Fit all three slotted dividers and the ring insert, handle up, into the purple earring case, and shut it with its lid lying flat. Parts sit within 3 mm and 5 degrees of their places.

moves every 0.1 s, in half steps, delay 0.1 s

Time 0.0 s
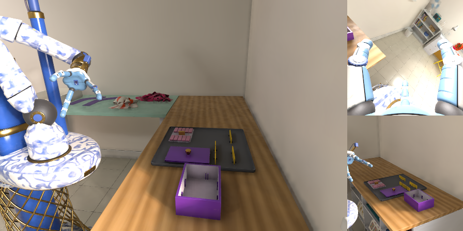C519 R415542418519539410403492476142t500418647i571541647m429541647e341483435

hold
R500494500
R500482500e500482500
R500468500e502464502
R500456500e500458500
R500448500e496462496
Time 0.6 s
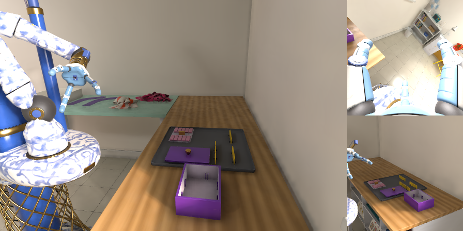C519 R415536418519539410403491476142t500418647i571541647m429541647e341479435

R500454500e496462498
R500460500e500462500
R500460500e500462500
R500462500e502460502
R500464500e502458502
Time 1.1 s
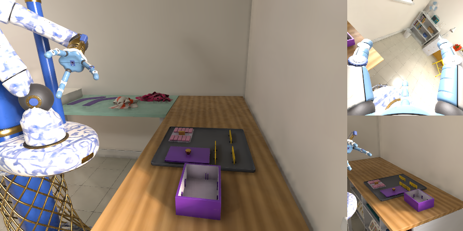C519 R415524418519539410403492476142t500418647i571541647m429541647e340469434

R500472500e506458503
R500484498e506470501
Re502490500
hold
hold
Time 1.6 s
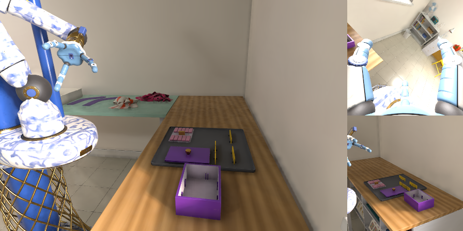C519 R415519417519539410403491476142t500418647i571541647m429541647e341460435

hold
hold
B502504500
B507512500
R504500504 B514522500
B520532500
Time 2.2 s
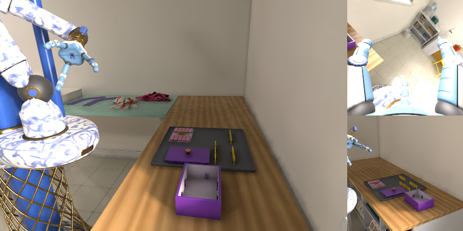C519 R417519419519539410403492476142t500418647i571541647m429541647e343460436

B525541499
B529547499
B531551500
B532553500
B532552499
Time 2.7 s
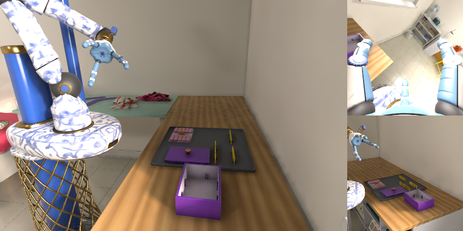C519 R441519434519539410403492476142t500418647i571541647m429541647e366460451

B530550499
B527545500
B523537500
B517528500
B511518500
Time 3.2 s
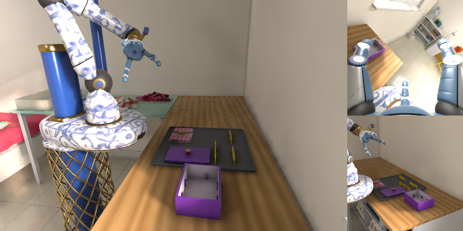C519 R466519451519539410403491476142t500418647i571541647m429541647e391460467

hold
hold
hold
hold
hold
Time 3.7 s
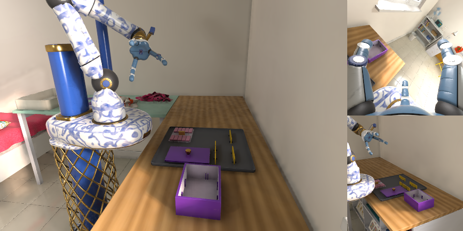C519 R470519453519539410403492476142t500418647i571541647m429541647e396460470

hold
R504506500504502496500t500503500i498499500m502499500
R512512501509504489500t500508500i493496500m507496500
R524522501518510478500t500512500i490494500m510494500
R532534503525514467500t500511500i491495500m509495500
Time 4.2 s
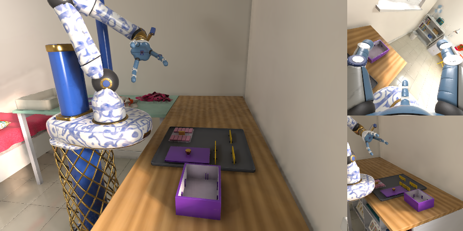C519 R471520453519541411403496478141t500421647i568539647m432539647e397460471

R543546505532520460500t500508500i491495500m509495500
R551552505537524454500t500506500i491495500m509495500
R555556504541528451500t500505500i491495500m509495500
R553556504543532453500t500505500i491495500m509495500
R551556505544534457500t500506500i491495500m509494500
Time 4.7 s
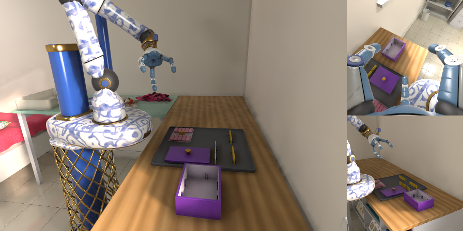C519 R484534454521560422407537504110t500435647i553531647m447531647e405457475

R551554505544534457500t500507500i491494500m509494500
R549554507546536459500t500508500i490494500m509494500
R547554507546538463500t500508500i490494500m510494500
R545552505547540467500t500508500i490494500m510494500
R543550505549540469500t500508500i489494500m511494500
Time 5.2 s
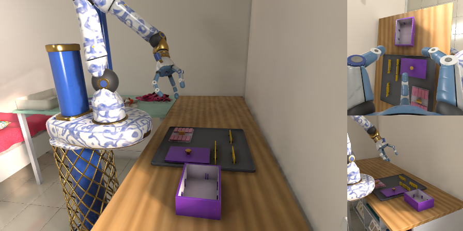C519 R497550456523579444437556553082t500446647i540523647m459523647e416455478

R539548506551542470500t500509500i489494500m511494500
R537548506552542474500t500512500i489494500m511494500
R537550506550544479500t500512500i489493500m512494500
R537550506548548483500t500513499i489493499m512494499
R537550508545552485500t500513499i493496499m507496499
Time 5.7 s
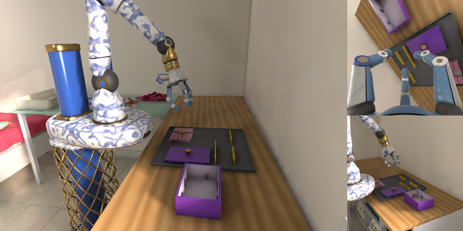C519 R508565459528593474480532593049t500461647i525514647m475514647e428455478

R537552508539556488500t500513500i494497500m505497500
R537554510535558492500t500512500i496498500m503498500
R537554510534560494500t500503500i498499500m502499500
R537552512528562497500t500507496i488493494m513492494
R536552512524562499500t500502500i499500500m501499500
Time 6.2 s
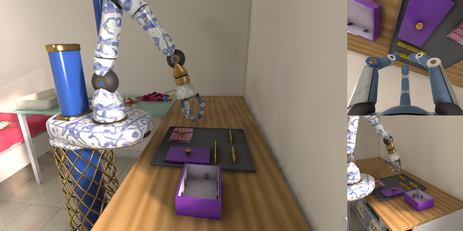C519 R518580462528596493535497594024t500478647i516509647m484510647e448458476

R536552512522562502500t500505499i495497498m505497498
R537552512520562502500t500510497i489494494m510494494
R538552514519562506500t500499501i503502501m497502501
R538550516517562508500t500500501i501500500m499500500e569544529
R540548516515562510500t500496503i508505504m492505504
